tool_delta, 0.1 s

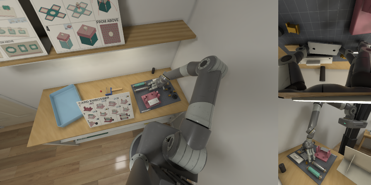R 217 946 623, -7 95 30, -98 0 -21, 99, tips 0 -63 176, 30 110 169, 0 59 178, -30 110 168. Base. Head 20 61. Camera 977, 0 87 49, 100 0 0

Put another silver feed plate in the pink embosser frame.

R497502492500500500485t500511500i500493504m500483500r500492505 B500500500
